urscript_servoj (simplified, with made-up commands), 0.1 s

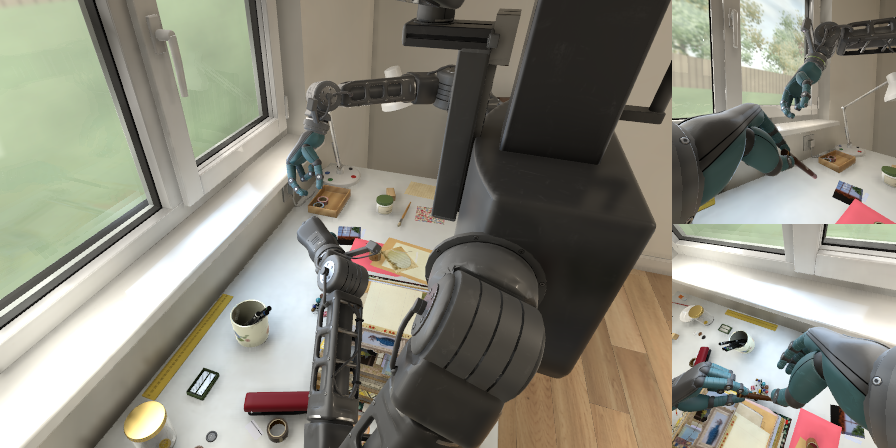R joints 96 69 -93 113 -71 69 -134, 448 -205 1028, -52 43 -74, 85 19 -49, 32, tips 15 23 124, 24 71 125, 6 71 125, -10 40 66. L joints 17 26 -61 129 -11 -40 73, 380 -128 959, 22 -76 -61, -82 20 -54, 0, tips 16 -36 124, 17 -57 125, 7 -45 63, -10 -43 56. Torso joints 399. Base. Camera 69 525 1503, 32 -75 -58, -92 -39 -1
right: servoj([1.6721, 1.2075, -1.6199, 1.9682, -1.2355, 1.2050, -2.3369])
right: rq_move(169)
right: set_thumb([0.015, 0.023, 0.124])
right: set_index([0.024, 0.071, 0.125])
right: set_middle([0.006, 0.071, 0.125])
right: set_ring([-0.010, 0.040, 0.066])
left: servoj([0.2978, 0.4509, -1.0592, 2.2589, -0.1833, -0.6988, 1.2761])
left: rq_move(255)
left: set_thumb([0.016, -0.036, 0.124])
left: set_index([0.017, -0.057, 0.125])
left: set_middle([0.007, -0.045, 0.063])
left: set_ring([-0.010, -0.043, 0.056])
set_torso([0.399])
set_base([0.000, 0.000, 0.0000])

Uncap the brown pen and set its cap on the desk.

right: servoj([1.5925, 1.2827, -1.6270, 1.9727, -1.2016, 1.1603, -2.5437])
right: set_middle([0.006, 0.070, 0.125])
right: set_ring([-0.010, 0.040, 0.067])
left: servoj([0.3593, 0.4670, -1.0795, 2.1862, -0.0831, -0.5105, 1.2741])
left: set_thumb([0.019, -0.052, 0.119])
left: set_index([0.019, -0.042, 0.119])
left: set_ring([-0.010, -0.043, 0.055])
set_base([0.000, 0.000, -0.0001])
